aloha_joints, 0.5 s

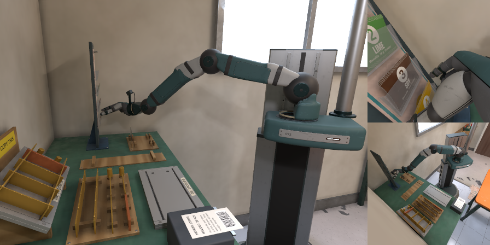R joints 93 69 62 -29 81, 56 -852 163, 56 -79 -26, -82 -58 -1, 63, tips 15 -7 124, 15 100 126, 6 44 73. Torso joints 644. Base. Camera 1008 -102 412, -91 -32 -25, -34 94 2
[1.617, 1.208, 1.088, -0.509, 1.420, 0.66, 0.015, -0.007, 0.124, 0.015, 0.100, 0.126, 0.006, 0.044, 0.073, 0.644, 0.000, 0.000, 0.000]

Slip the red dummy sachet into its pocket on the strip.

[1.703, 0.998, 1.407, -0.454, 1.241, 0.66, 0.015, -0.007, 0.124, 0.015, 0.100, 0.126, 0.006, 0.044, 0.073, 0.644, 0.000, 0.000, 0.000]
